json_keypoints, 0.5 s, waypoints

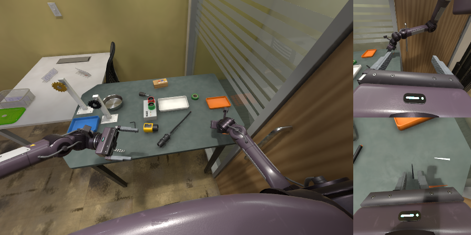R 558 -371 42, 55 -19 -82, -32 -95 0, 29. L 406 113 263, -24 -97 -8, -97 24 -9, 110. Base. Head -11 52. Camera 130 -15 748, 60 -12 -79, -20 -98 0
{"right": {"points": [492.4, -348.3, 139.9, 565.8, -347.5, 41.9, 550.0, -393.9, 41.9]}, "left": {"points": [434.5, 228.9, 272.5, 343.3, 128.5, 256.8, 468.8, 96.8, 268.9]}, "base": [0.0, 0.0, 0.000], "head": [-0.200, 0.902]}

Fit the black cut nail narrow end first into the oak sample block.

{"right": {"points": [492.1, -350.5, 110.3, 564.5, -348.4, 11.6, 549.5, -395.1, 11.7]}, "left": {"points": [434.1, 229.0, 272.7, 343.0, 128.6, 256.8, 468.5, 97.0, 269.1]}, "head": [-0.202, 0.901]}
